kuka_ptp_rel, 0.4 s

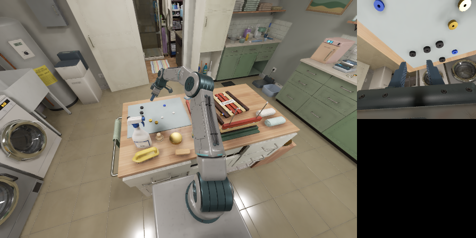R joints 12 55 32 64 0 49 -64, 758 145 158, 21 46 -86, -92 39 -2, 40. Torso joints 595. Base. Head -14 48. Camera 0 131 725, 65 -16 -74, -24 -97 0

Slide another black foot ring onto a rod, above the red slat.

PTP_REL {A1 -8.01, A2 11.60, A3 -0.86, A4 -13.98, A5 0.54, A6 -2.58, A7 3.54}
